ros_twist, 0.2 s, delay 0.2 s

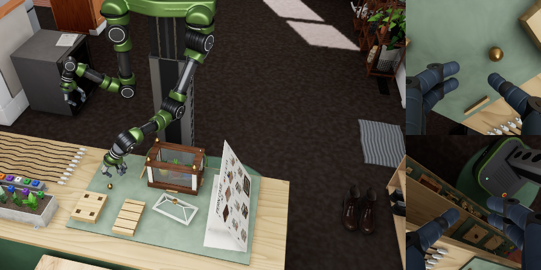R 213 -482 968, -8 25 -96, -73 65 23, 34, tips 0 -26 145, 12 25 147, -12 25 146. L 646 -75 923, -9 -10 -99, 63 -77 2, 35, tips 0 27 146, 12 -25 147, -12 -26 147. Base. Camera 1686 591 2301, -71 -15 -69, -22 97 1

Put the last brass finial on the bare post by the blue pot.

right_twist: {linear: {x: 0.000, y: 0.000, z: 0.000}, angular: {x: 0.00, y: 0.00, z: 0.00}}
right_gripper: {position: 0.034}
right_thumb: {thumb_x: 0.000, thumb_y: 0.000, thumb_z: 0.000}
right_index: {index_x: 0.000, index_y: 0.000, index_z: 0.000}
right_middle: {middle_x: 0.000, middle_y: 0.000, middle_z: 0.000}
left_twist: {linear: {x: 0.020, y: -0.023, z: -0.019}, angular: {x: 0.06, y: -0.03, z: 0.04}}
left_gripper: {position: 0.035}
left_thumb: {thumb_x: 0.000, thumb_y: 0.000, thumb_z: 0.000}
left_index: {index_x: 0.000, index_y: 0.000, index_z: 0.000}
left_middle: {middle_x: 0.000, middle_y: 0.000, middle_z: 0.000}
cmd_vel: {linear: {x: 0.000, y: 0.000}, angular: {z: 0.00}}
